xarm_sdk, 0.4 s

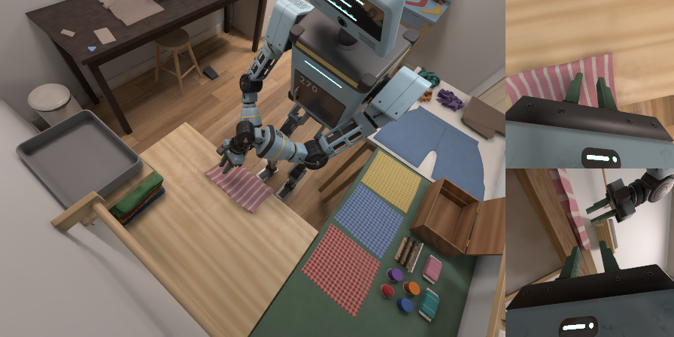R 413 -134 736, 84 20 50, -48 -12 87, 36. L 555 -74 840, 42 -7 -91, -34 -94 -8, 27. Base. Camera 879 252 1709, -42 -24 -87, -70 70 14
right.set_servo_cartesian([412.5, -134.4, 736.3, 60.1, -0.3, 103.5])
right.set_gripper_position(275)
left.set_servo_cartesian([555.2, -74.1, 840.5, -175.0, -24.5, -21.8])
left.set_gripper_position(211)
base.move(0.0, 0.0, 0.0)

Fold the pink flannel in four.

right.set_servo_cartesian([412.3, -134.8, 736.3, 60.2, -0.3, 103.4])
left.set_servo_cartesian([582.4, -107.4, 820.0, -181.3, -21.9, -14.4])
